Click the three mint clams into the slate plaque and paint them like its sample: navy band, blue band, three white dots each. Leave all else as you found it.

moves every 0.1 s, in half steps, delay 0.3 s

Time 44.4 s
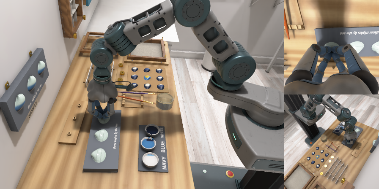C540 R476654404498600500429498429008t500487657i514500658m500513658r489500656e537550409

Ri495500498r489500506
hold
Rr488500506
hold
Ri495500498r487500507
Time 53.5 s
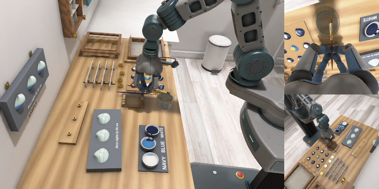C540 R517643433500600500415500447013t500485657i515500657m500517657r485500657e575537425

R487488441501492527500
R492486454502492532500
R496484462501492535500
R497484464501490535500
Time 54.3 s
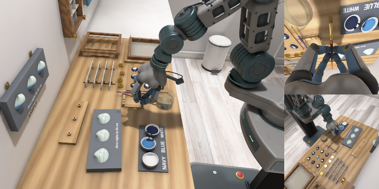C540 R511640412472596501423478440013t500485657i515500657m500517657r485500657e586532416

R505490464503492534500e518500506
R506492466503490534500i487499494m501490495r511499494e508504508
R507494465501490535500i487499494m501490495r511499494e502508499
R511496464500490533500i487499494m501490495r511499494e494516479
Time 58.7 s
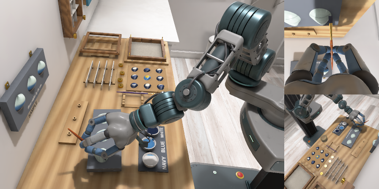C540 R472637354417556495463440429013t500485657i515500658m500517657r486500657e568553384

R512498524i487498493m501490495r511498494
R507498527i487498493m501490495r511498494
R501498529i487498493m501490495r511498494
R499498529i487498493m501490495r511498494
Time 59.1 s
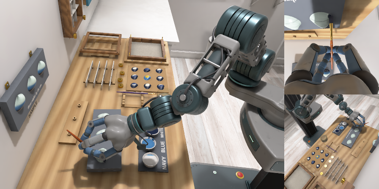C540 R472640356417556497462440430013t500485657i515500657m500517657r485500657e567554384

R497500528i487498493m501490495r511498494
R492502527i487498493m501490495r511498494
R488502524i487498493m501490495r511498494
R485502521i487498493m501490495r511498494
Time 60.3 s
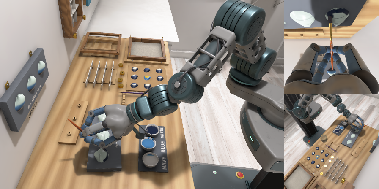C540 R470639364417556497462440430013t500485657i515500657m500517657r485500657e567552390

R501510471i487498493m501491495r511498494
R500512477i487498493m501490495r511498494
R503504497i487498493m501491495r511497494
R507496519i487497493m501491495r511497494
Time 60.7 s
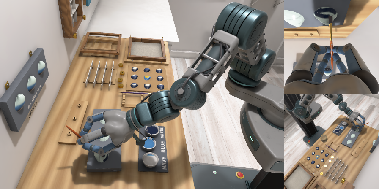C540 R470638358417556497462440430013t500485657i515500657m500517657r485500657e567553385

R508494531i487497493m501491495r511497494
R504496532i487497494m501491496r511497495e509494527
R500500531i487497494m501491496r511497495e507498527
R498500532i487497493m501491495r511497494
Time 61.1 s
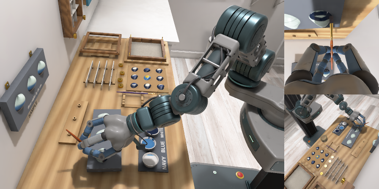C540 R471639356417556497462440430012t500485657i515500657m500516656r485500657e567553384

R494502533i487497493m501491495r511497494
R495502528i487497493m501491495r511497494
R507482521i487497493m501491495r511497494
R527460516i487497493m501491496r511497495
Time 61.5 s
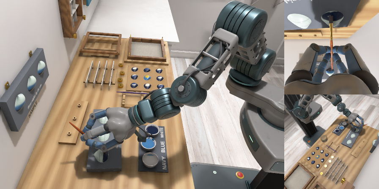C540 R471639362417556497462440430013t500485657i515500658m500517656r485500657e568553389

R557466529500498500500i487497493m501491496r511497495
R580488545i487497493m501491496r511497495
R591500555500498500500i487497493m501491496r511497494
R593502555i487497493m501491496r511497494
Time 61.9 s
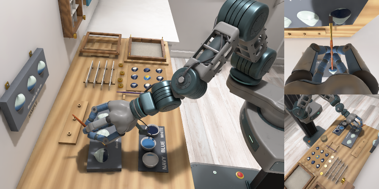C540 R473635368417556497462440430013t500485657i515500657m500517656r486500657e571549394

R593502554499498498500i487497493m501491496r511497494
R593504554499496498500i487497494m501491496r511497495
R590512553i487497493m501491496r511497495
R580520547500498500500i487497493m501491496r511497495e549500522
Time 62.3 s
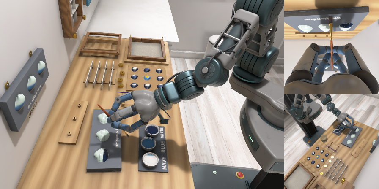C540 R492634378417556495463440429013t500485657i515500657m500517656r486500657e583542402

R549536529i487497493m501491496r511497494e523518502
R522546513i487497493m501491495r511497494
R502536501i487497493m501491495r511497494
Ri487497493m501491495r511497494
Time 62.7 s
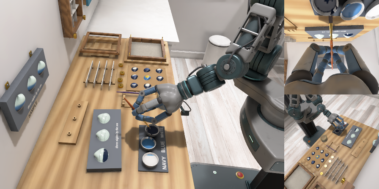C540 R510636389418556493465440429013t500485657i515500657m500517656r485500657e595538409

Ri487497493m501491496r511497494
Ri487497493m501491496r511497494
Ri487497493m501491496r511497494
Ri487497493m501491496r511497495
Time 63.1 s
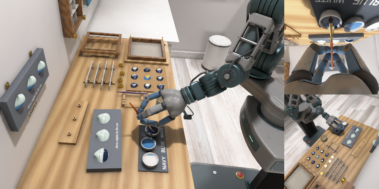C540 R513642391418556493465439429013t500485657i515500657m500517656r486500657e593542405

Ri487497493m501491496r511497495
R499488498i487497493m501491496r511497495
R499464498i487497493m501491496r511497494
R482456494i487497493m501491496r511497494
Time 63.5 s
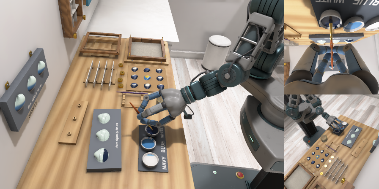C540 R513642391418556493465440429013t500485657i515500657m500517656r486500657e593542406

R453464485502502499500i487497493m501491496r511497494
R427478473502504499500i487497494m501491496r511497495
R415490468500506500500i487497494m501491496r511497495
R413498467498506501500i487497494m501491496r511497495e451526478
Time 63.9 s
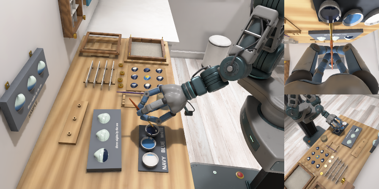C540 R512636390418556493465439429013t500485657i515500657m500517656r486500657e596539409

R411500467500506500500i487497493m501491496r511497494
R411500469i487497493m501491496r511497494
R411504467500502500500i487497493m501491496r511497494
R420506471i487497493m501491495r511497494
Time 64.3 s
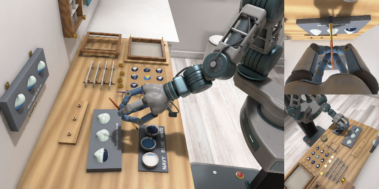C540 R495634384418557496462440430013t500485657i515500658m500517657r485500657e587541406

R438506475i487497493m502491495r511497494
R461504485i487497493m502491495r511497494
R482502494i487497493m502492496r511497494
Ri487497493m502492496r511497495
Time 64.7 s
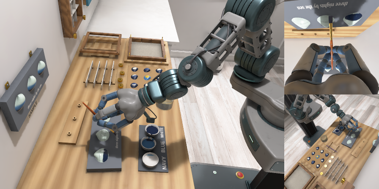C540 R478634378418557498460440430013t500485657i515500658m500517657r486500657e575547400

R502500499i487497493m502492496r511497495
Ri487497493m502492496r510497495
Ri487497493m502492496r511497494
Ri487497493m502492496r511497494
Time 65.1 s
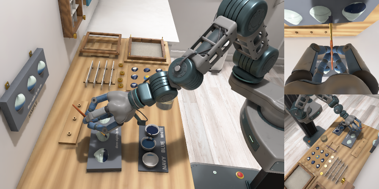C540 R470635376418557498460440431013t500485657i515500657m500517656r486500657e571550399

Ri487497493m502492496r511497494
Ri487497493m502492496r511497494
R498506501501502502500i487497493m502492496r510497495
R494520502501504502500i487497493m502492496r510497495
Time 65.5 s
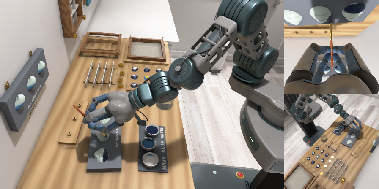C540 R471635376418557498460440431013t500485657i515500657m500517656r486500657e571550399

R490526501500506500500i487497493m502492496r510497495
R486522502i487497493m502492496r511497495
R491516506i487497493m502492496r511497495
R505508513i487497493m502492496r511497494
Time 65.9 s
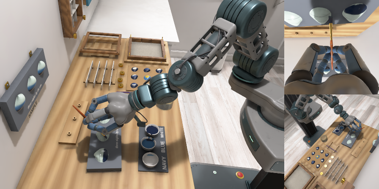C540 R470637376417556499460440431013t500485657i515500657m500517656r486500657e570551397

R514500521i487497493m502492496r511497494
R513496526i487497493m502492496r511497494
R505498528i487497493m502492496r511497494
R501500527i487497493m502492496r511497494
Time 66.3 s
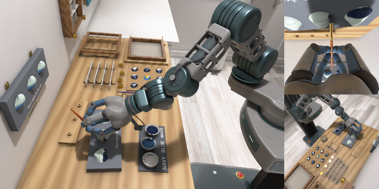C540 R469640377417556501458440432013t500485657i515500657m500517656r485500657e568553396

R499500529i487497493m502492496r511497494
R495500528i487497493m502492496r511497494
R491502527i487497493m502492496r511497494
R488502524i487497493m502492496r511497494
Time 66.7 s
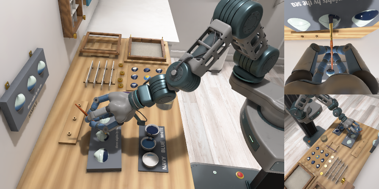C540 R471640382417556501458440432013t500485657i515500657m500517656r485500657e569552400

R489500515i487497494m502492497r511497495
R494496502i487497494m502492497r511497495
R498494486i487497493m502492496r511497494
R500490475i487497493m502492496r511497494
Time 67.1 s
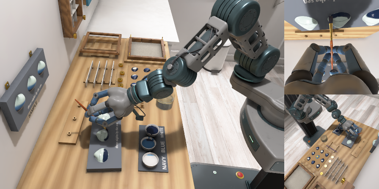C540 R469640388417556501458440432013t500485657i515500657m500517656r485500657e568552404

R499490471i487497493m502492496r511497494
R498494469i487497494m502492496r510497495
R500500467i487497494m502492496r510497495
R500504467i487497494m502492496r510497495
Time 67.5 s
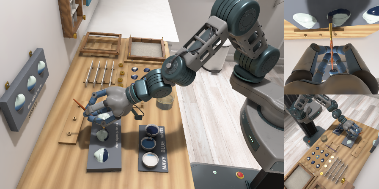C540 R468639386417556501458440432013t500485657i515500657m500517657r486500657e568551403

R500508469i487497493m502492496r510497495e499512482
R499512473i487497493m502492496r510497495
R501508489i487497493m502492496r511497495
R506500507i487497493m502492496r511497494
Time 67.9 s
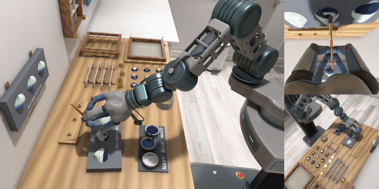C540 R468639380418557501458440432013t500485657i515500658m500517657r486500657e568552398

R508494525i487497493m502492496r511497494
R506494531i487497493m502492496r511497494
R502498532i487497493m502492496r511497494
R500498531i487497493m502492496r511497494
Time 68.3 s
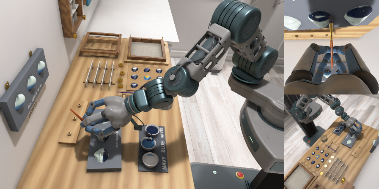C540 R468640377417556501458440432013t500485657i515500657m500517657r485500657e568553397

R498502533i487497493m502492496r511497494
R498506532i487497493m502492496r511497494
R502494522i487497494m502492496r511497495
R513470511i487497494m502492496r510497495
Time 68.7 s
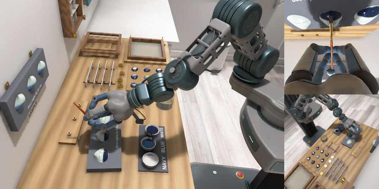C540 R469639383417556501458440432013t500485657i515500657m500517657r485500657e569552401

R538462503i487497494m502492496r510497495
R571476502500496500500i487497493m502492496r511497494
R593492507500494500500i487497493m502492496r511497495
R599498507500494500500i487497493m502492496r511497495
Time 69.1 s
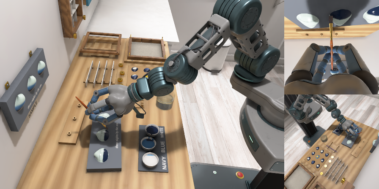C540 R470637388417556501458440432013t500485657i515500658m500517657r485500657e571550405

R600502505500494500500i487497493m502492496r510497495
R600504505500494500500i487497493m502492496r511497494
R597508506500494500500i487497493m502492496r511497494e561486511
R590518506500494500500i487497493m502492496r511497494e550496502
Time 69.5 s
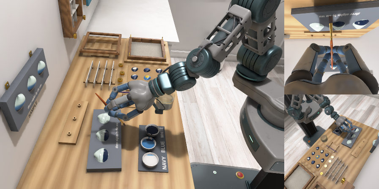C540 R488634389417556498461440430013t500485657i515500657m500517657r485500657e583542408

R567530505i487497493m502492496r510496495
R531544500i487497493m502492496r510496495
R506540498i487497493m502492496r510496495
Ri487496493m502492496r510496495
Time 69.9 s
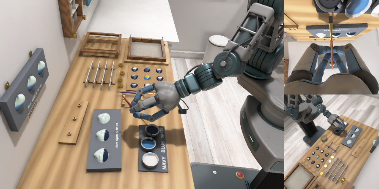C540 R509635391417556494464440429013t500485657i515500657m500517657r486500657e595539410

Ri487496493m502492496r510496495
Ri487496493m502492496r510496495
Ri487496493m502492496r510496495
Ri487496493m502492496r510496495
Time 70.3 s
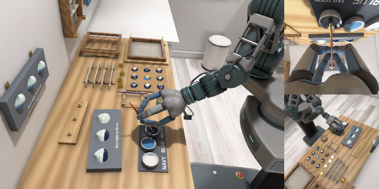C540 R513642391417556494465440429013t500485657i515500657m500517657r486500657e594543405

Ri487496493m502492496r510496495
R500494500i487496493m502492496r510496495
R500472500i487496493m502492496r510496495
R490456503i487496493m502492496r510496495
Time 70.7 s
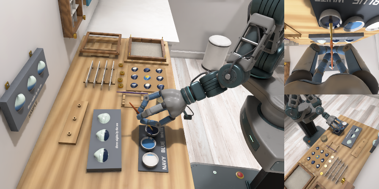C540 R513642391417556494465440429013t500485657i515500657m500517657r486500657e594543405

R460460506500506500500i487496493m502492496r510496495
R430474510500512500500i487496493m502492496r510496495
R412488512500514500500i487496493m502492496r510496495
R407496516500516500500i487496493m502492496r510496495
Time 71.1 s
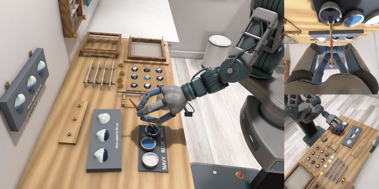C540 R512637391417556494464440429013t500485657i515500657m500517657r486500657e596539409

R405498516500516500500i487496493m502492496r510496495
R405500514500514500500i487496493m502492496r510496495
R405502514500510500500i487496493m502492496r510496495
R410506513500508500500i487496493m502492496r510496495
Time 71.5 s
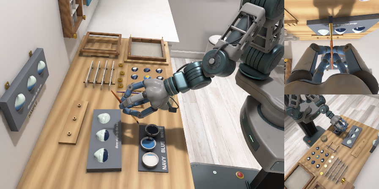C540 R495634394417556502457440432013t500485657i515500657m500517657r486500657e588541409

R428506508i487496493m502492496r510496495
R450504505i487496493m502492496r510496495
R476500504i487496493m502492496r510496495
R494500502i487496493m502492496r510496495
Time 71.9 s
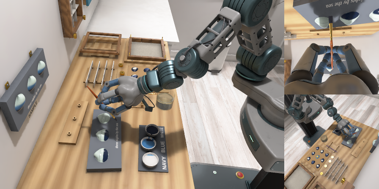C540 R475634397418557509451440436013t500485657i515500657m500517657r486500657e575547407

Ri487496493m502492496r510496495
Ri487496493m502492496r510496495
Ri487496493m502492496r510496495
R500500500i487496493m502492496r510496495
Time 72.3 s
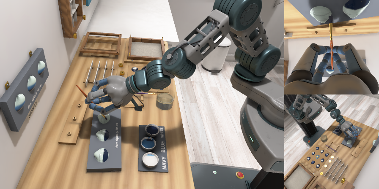C540 R468635398418557510451440437013t500485657i515500657m500517657r486500657e570549407

Ri487496493m502492496r510496495
Ri487496493m502492496r510496495
R498504501i487496493m502492496r510496495
R496516501501502502500i487496493m502492496r510496495
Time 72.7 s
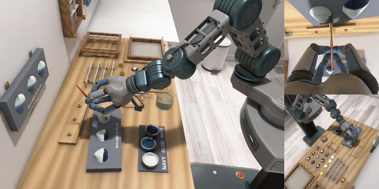C540 R468635398418557510451440436013t500485657i515500657m500517657r486500657e570549407

R492526502i487496493m502492496r510496495e485522491
R488526501500502500500i487496493m502492496r510496495e486522495
R491518504500502500500i487496493m502492496r510496495
R503506510i487496493m502492496r510496495
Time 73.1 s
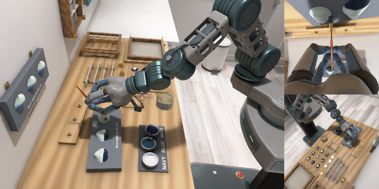C540 R468636398418556510451440437013t500485657i515500657m500517657r486500657e569550406

R515502517i487496493m502492496r510496495
R517498525i487496494m502493497r510496495
R511498526i487496494m502493497r510496495
R505500526i487496493m502492496r510496494
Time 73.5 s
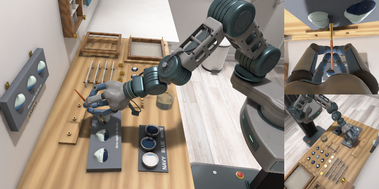C540 R466640399418556511451440437013t500485657i515500657m500517656r485500657e567553405

R503500528i487496493m502492496r510496495
R499500529i487496493m502492496r510496495
R497500528i487496493m502492496r510496495
R492502525i487496493m502492496r510496495
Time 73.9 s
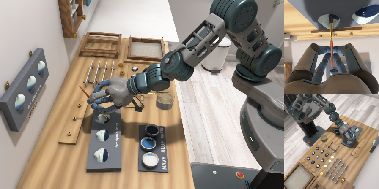C540 R469640404418556511451440437013t500485657i515500658m500517657r485500657e569552409

R489502520i487496493m502492496r510496495
R491498506i487496494m502492496r510496495
R496494491i487496494m502492496r510496495
R497490480i487496494m502492496r510496495
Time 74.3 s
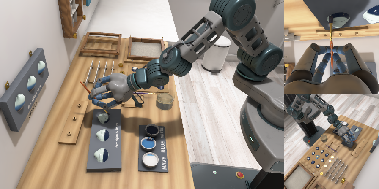C540 R468640410418556511450440437013t500485657i515500657m500517657r485500657e569552413

R497490472i487496493m502492496r510496495
R496494468i487496493m502492496r510496495
R496498468i487496493m502492496r510496495
R496502468i487496493m502492496r510496495
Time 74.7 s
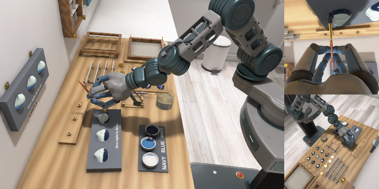C540 R467639409418556511451440437013t500485657i515500658m500517657r485500657e569551412

R496506470i487496493m502492496r510496495
R495512472i487496493m502492496r510496495
R497512480i487496493m502492496r510496495
R504504501i487496493m502492496r510496495
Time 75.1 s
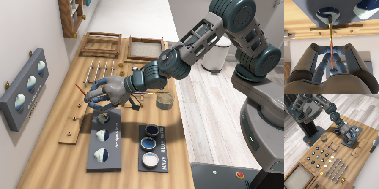C540 R466638403418556511451440437013t500485657i515500657m500517657r485500657e568552408

R511494520i487496494m502492496r510496495
R512492530i487496494m502492497r510496495
R508496531i487496493m502492496r510496495
R504500532i487496493m502492496r510496495
